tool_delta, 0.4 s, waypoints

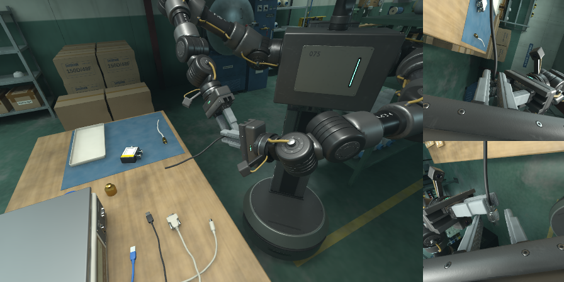R 51 314 496, 42 68 -60, -38 74 56, 38. L 33 316 472, -66 23 71, -14 -97 19, 13. Camera 513, -2 57 82, 100 3 0

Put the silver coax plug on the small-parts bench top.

R499500499500500500462 L500500500500500500487
